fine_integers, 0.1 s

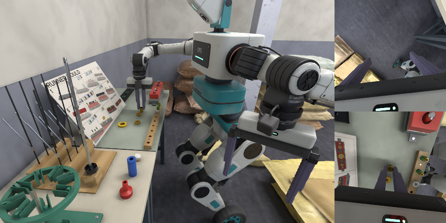R 415 -136 36, 0 0 -100, -96 28 0, 18. L 180 520 116, 0 0 -100, 71 -71 0, 128. Base. Camera 450 772 450, -18 -88 -44, -98 19 1
41507,-13605,3550,18862,-25120,31,1780,17952,51966,11593,-29010,-12037,-68,12800,0,0,0

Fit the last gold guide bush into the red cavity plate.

41510,-13606,3853,18865,-25120,41,0,17953,51965,11593,-29010,-12036,-68,12800,-5,-2,-1
